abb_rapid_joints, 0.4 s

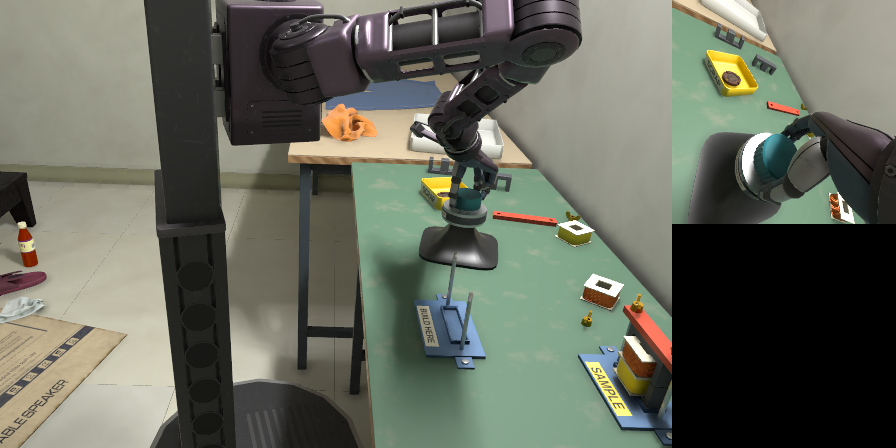R joints 113 36 -142 136 -153 51 -74, 407 -86 914, -1 -1 -100, 93 37 -1, 65, tips 12 0 104, 20 78 105, 5 78 106, -9 34 55, -18 33 50. Torso joints 675. Base. Camera -135 -960 1338, 27 85 -44, 96 -29 4
MoveAbsJ [112.6,36.1,-142.2,135.8,-153.0,51.1,-74.1], vmax, fine, tool0;
g_MoveTo 65.1;
Set_thumb [12.5,0.5,104.3];
Set_index [20.1,78.0,105.4];
Set_middle [5.0,78.3,105.7];
Set_ring [-8.6,34.1,55.3];
Set_little [-17.7,33.3,49.9];
Set_torso [674.9];
Set_base [0.0,0.0,0.0];

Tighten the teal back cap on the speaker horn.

MoveAbsJ [112.7,43.3,-142.0,130.5,-148.6,30.7,-104.4], vmax, fine, tool0;
g_MoveTo 64.9;
Set_thumb [12.4,0.2,104.3];
Set_index [20.1,78.3,105.4];
Set_middle [5.4,78.7,105.6];
Set_ring [-8.4,34.1,54.5];
Set_little [-17.9,33.4,49.6];
